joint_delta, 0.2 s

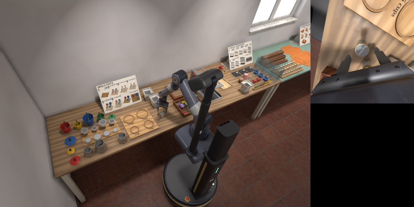R joints -13 55 91 0 34 58, 497 104 101, 1 0 -100, 71 71 1, 73. Torso joints 589. Base. Camera -594 764 1510, 62 -33 -72, -46 -89 1

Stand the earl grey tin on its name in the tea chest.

R501524495500481498500 B500500500
